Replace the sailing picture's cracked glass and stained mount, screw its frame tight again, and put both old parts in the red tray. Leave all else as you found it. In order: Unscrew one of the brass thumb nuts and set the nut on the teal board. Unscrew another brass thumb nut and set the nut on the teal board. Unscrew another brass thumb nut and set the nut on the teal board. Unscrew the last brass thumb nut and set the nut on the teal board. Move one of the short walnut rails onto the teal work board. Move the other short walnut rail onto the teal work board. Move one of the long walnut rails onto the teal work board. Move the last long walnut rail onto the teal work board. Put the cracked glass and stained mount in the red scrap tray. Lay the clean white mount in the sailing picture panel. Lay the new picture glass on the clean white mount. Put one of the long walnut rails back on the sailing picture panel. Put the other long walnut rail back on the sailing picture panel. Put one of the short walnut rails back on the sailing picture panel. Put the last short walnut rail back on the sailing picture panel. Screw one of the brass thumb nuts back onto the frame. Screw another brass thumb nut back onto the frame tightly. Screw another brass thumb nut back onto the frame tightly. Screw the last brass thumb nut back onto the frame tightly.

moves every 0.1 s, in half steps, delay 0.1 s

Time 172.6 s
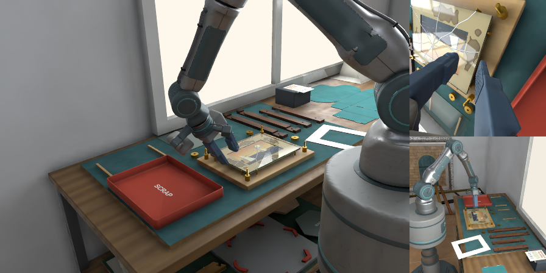C524 R508626486539587530431550447034e530490448

R506520504500500500500
R508506503
R509504505
R512504506
R512500506501500497500
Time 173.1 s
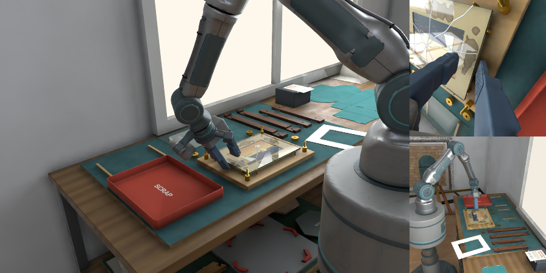C524 R509630487539587530431549448034e528493450

R512494506503500496500
R508486503505500496497
R506480499506500493500
R507470501508500489496
R508458503511500486500
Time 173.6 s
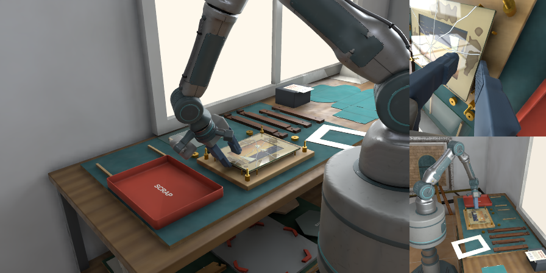C524 R510628488542585532432553449031e528493449

R512450506514500482500
R514448507516500482500
R515446508516500482495
R516442510514500482500
R519440513512500483497
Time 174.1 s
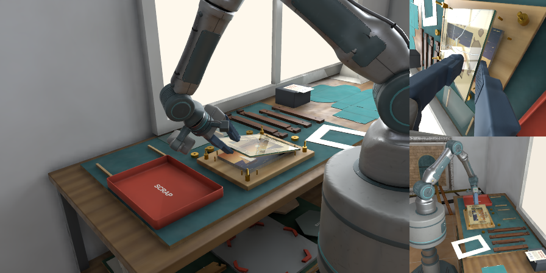C524 R513615489555572542443570457025e528491445

R523442516514500482500
R525458515513500485500
R525486515508500489500
R526506517506500490496
R526512517506500490500
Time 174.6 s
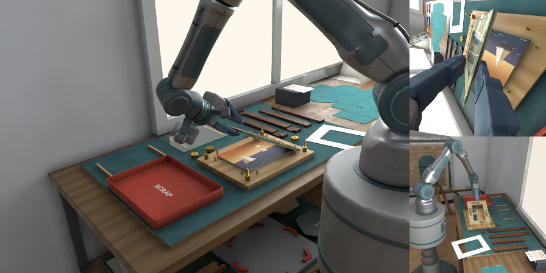C524 R518605493563561548451579464022e529490444

R521508512506500493500
R514498507505500496500
R508492503505500496482
R504492500503500496500
R502494499
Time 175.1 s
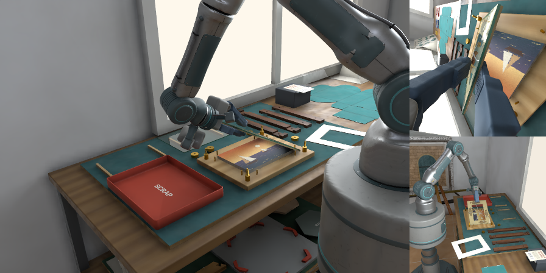C524 R522607496567554551457584468006e527493446

R502496499500500500500
hold
hold
R499488498
R498476496
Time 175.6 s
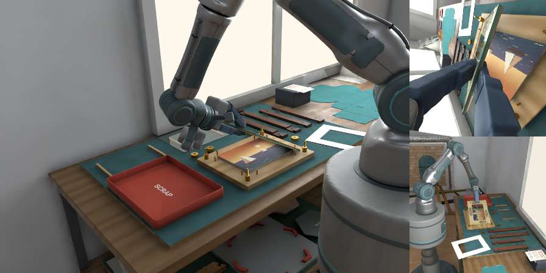C524 R522606496568552552459585469005e526494446

R500462496
R503454496
R501448497
R499450498
R499466498
